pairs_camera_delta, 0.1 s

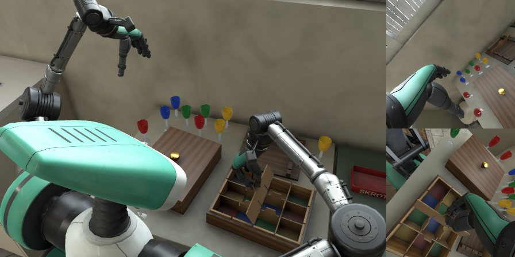R 178 160 955, 45 79 43, -79 13 59, 0, tips 15 39 124, 23 53 125, 6 53 125, -10 42 56, -22 41 51. L -170 -190 954, 3 74 67, -52 58 -62, 96, tips 15 12 123, 21 -106 124, 4 -106 125, -13 -107 122, -28 -104 102. Base. Camera 880, -4 -75 -66

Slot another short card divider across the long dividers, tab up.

R: position x=-1 y=+4 z=+4 rotation rx=+0.0 ry=-0.4 rz=+0.3 thumb thumb_x=+1 thumb_y=+8 thumb_z=-3 index index_x=-1 index_y=-4 index_z=-1 middle middle_x=+0 middle_y=-4 middle_z=-2 ring ring_x=+0 ring_y=+1 ring_z=+0 little little_x=+0 little_y=+0 little_z=+0 | L: position x=+0 y=+0 z=+0 | base forward=+0 left=+0 turn_left=+0.0
